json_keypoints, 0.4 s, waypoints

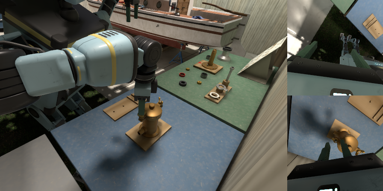R 493 -176 178, 0 0 -100, -27 96 0, 34. L 253 350 367, 0 0 -100, 0 -100 0, 110. Base. Camera 605 -567 536, -21 77 -60, 95 30 5
{"right": {"points": [493.1, -176.6, 297.6, 500.6, -201.9, 177.5, 486.0, -150.2, 177.7]}, "left": {"points": [253.4, 350.5, 486.6, 253.4, 285.5, 366.6, 253.3, 415.5, 366.6]}, "base": [0.0, 0.0, 0.000]}

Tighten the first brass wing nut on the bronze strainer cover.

{"right": {"points": [449.1, -214.6, 356.4, 461.3, -257.3, 236.3, 437.0, -170.9, 236.6]}, "left": {"points": [253.1, 350.3, 486.7, 253.1, 285.3, 366.7, 253.1, 415.3, 366.7]}, "base": [0.0, 0.2, 0.000]}
